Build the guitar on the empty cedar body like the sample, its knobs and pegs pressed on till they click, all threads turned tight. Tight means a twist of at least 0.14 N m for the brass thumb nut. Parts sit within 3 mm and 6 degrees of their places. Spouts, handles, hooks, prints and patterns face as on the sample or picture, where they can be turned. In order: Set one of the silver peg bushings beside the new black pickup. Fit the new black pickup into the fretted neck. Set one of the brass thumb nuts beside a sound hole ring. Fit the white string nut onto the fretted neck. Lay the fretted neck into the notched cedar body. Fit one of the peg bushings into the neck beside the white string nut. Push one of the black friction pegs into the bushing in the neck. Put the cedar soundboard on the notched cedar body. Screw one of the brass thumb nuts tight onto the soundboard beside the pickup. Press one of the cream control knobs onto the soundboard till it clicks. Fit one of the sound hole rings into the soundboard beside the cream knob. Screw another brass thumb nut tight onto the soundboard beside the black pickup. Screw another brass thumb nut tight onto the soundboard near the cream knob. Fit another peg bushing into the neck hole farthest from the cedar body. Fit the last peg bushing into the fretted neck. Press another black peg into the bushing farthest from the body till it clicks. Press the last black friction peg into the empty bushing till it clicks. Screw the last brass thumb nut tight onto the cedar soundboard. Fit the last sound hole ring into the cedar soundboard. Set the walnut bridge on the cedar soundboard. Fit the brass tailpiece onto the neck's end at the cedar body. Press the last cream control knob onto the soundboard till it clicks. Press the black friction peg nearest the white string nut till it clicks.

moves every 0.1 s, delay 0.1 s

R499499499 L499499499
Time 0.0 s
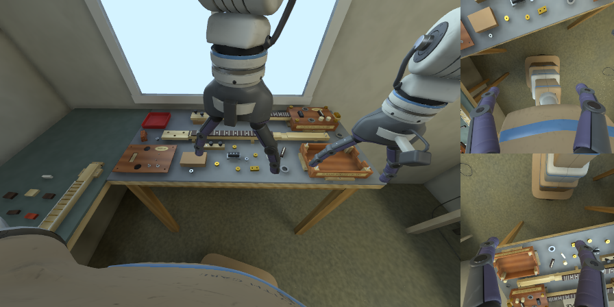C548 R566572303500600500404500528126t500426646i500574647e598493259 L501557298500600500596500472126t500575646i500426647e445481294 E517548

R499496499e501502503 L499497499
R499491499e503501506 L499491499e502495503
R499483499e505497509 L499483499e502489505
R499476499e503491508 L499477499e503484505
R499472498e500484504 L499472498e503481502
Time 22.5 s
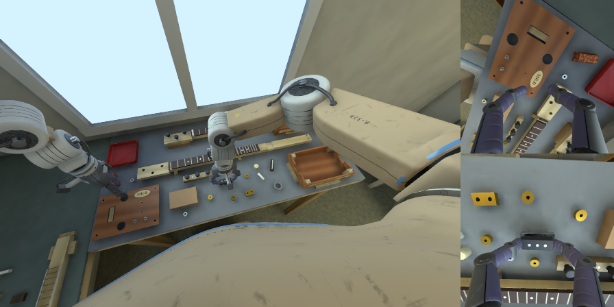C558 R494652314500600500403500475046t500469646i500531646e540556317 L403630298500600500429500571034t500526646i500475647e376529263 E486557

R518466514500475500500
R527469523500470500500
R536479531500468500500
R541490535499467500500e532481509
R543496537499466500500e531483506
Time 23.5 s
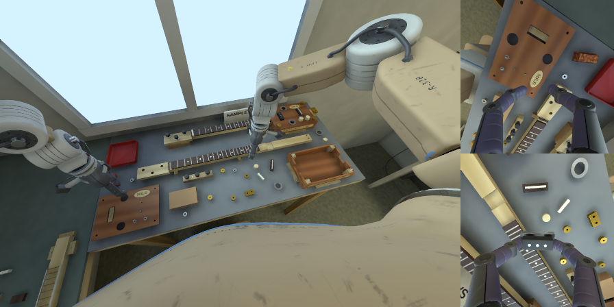C558 R526637343500600500476500403046t500469646i500531646e567536325 L403630298500600500429500571034t500526646i500475647e375529263 E486557

R529501525501476500500e510505501
R525504520501479500500e508512501
R519507514501484500500
R512508509500488500500
R506506504
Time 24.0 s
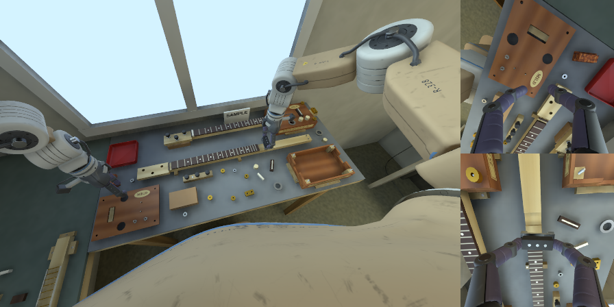C558 R541640356500600500518500402046t500469646i500531646e573538324 L403630298500600500429500571034t500526646i500475647e375529263 E486557

R502505500501498500500
hold
hold
R500498498500500500500
hold
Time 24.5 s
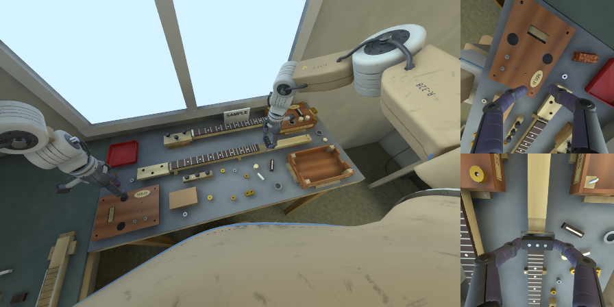C558 R542642358500600500524500403046t500469646i500531646e572540324 L403630298500600500429500571034t500526646i500475647e375529263 E486557

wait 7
R500498498
hold
hold
hold
R506501501
R511504503e503511499
R513507503
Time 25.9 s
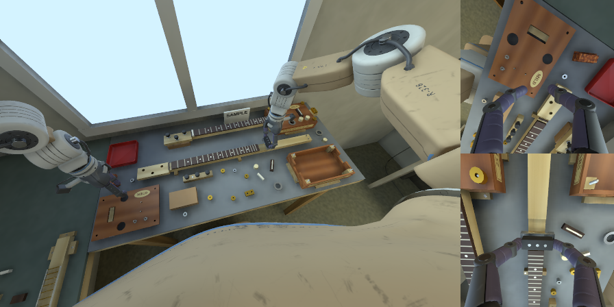C558 R544643359500600500524500403046t500469646i500531646e574541324 L403630298500600500429500571034t500526646i500475647e375529263 E486557

R512508501
R507509500
R502509499
R500508499
R500507498
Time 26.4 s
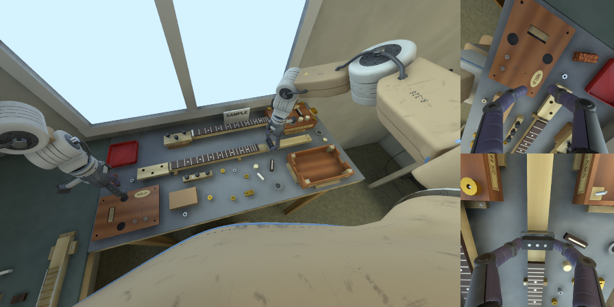C558 R547648360500600500524500403046t500469646i500531646e574545324 L403630298500600500429500571034t500526646i500475647e375529263 E486557

R501505499
R501503499
hold
hold
R500494498
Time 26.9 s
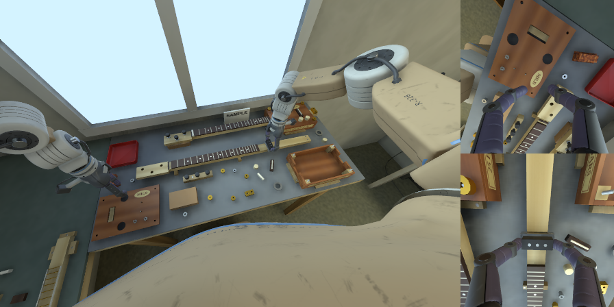C558 R547650360500600500524500403046t500469646i500531646e573547324 L403630298500600500429500571034t500526646i500475647e375529263 E486557

R500488498
R497484498
R494483497
R490486495
R489489495
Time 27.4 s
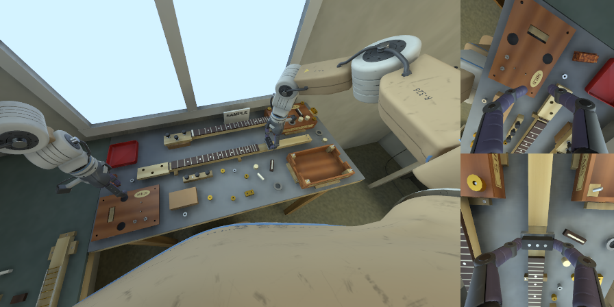C558 R545644359500600500524500403046t500469646i500531646e574543324 L403630298500600500429500571034t500526646i500475647e375529263 E486557

R492493497
R495496498
R498497498
hold
hold
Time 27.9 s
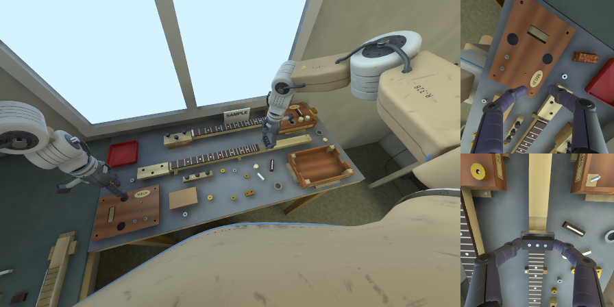C558 R541642358500600500524500403046t500469646i500531646e572542324 L403630298500600500429500571034t500526646i500475647e375529263 E486557

hold
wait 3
R507501500
R512504501
R514506502
R513507502
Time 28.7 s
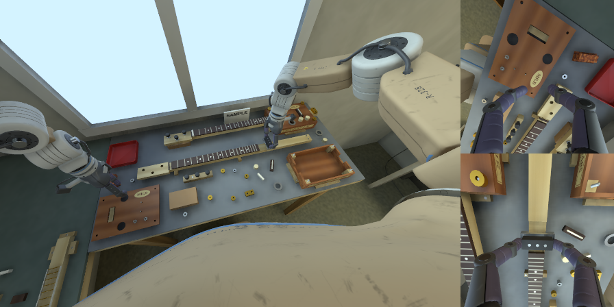C558 R545644359500600500524500403046t500469646i500531646e574543324 L403630298500600500429500571034t500526646i500475647e375529263 E486557

R508509500
R503510499
R500509499
R500507498
R500505498
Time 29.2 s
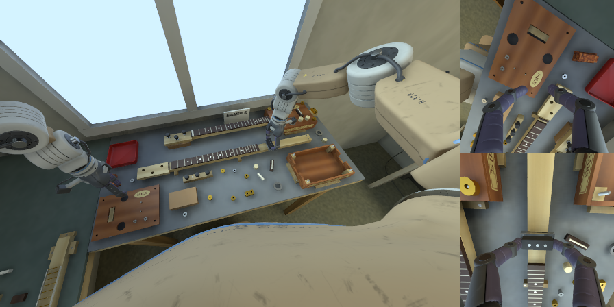C558 R547650360500600500524500403046t500469646i500531646e573547324 L403630298500600500429500571034t500526646i500475647e375529263 E486557

R501503498
hold
R501499499
hold
hold
Rt500513497i500481495
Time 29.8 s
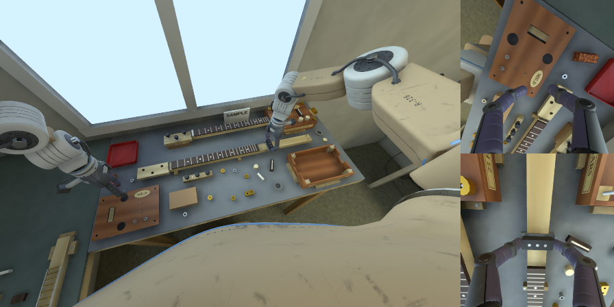C558 R547651360500600500524500403046t500469646i500531646e573547324 L403630298500600500429500571034t500526646i500475647e375529263 E486557

Rt500504499i500493499
Rt500499500i500501500
Rt500497500i500503500
Rt500495500i500505500
hold
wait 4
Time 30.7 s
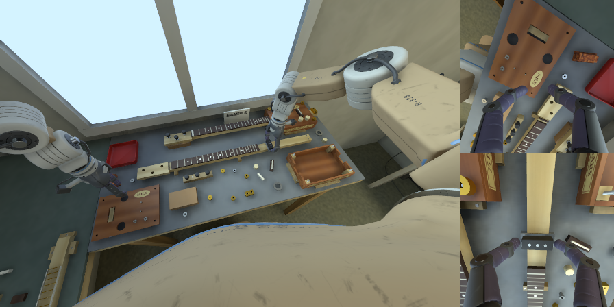C558 R547651360500600500524500403058t500463646i500537646e573547324 L403630298500600500429500571034t500526646i500475647e375529263 E486557

R501497498
R501491498
R500485498
R500479498
R500475499
R501476499
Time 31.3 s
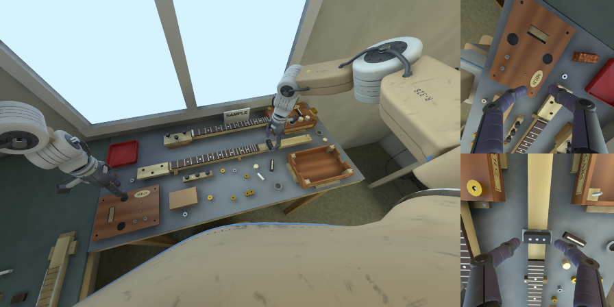C558 R547644360500600500524500403058t500463646i500537646e575544324 L403630298500600500429500571034t500526646i500475647e375529263 E486557

R501482498
R501487498
R500491499
hold
hold
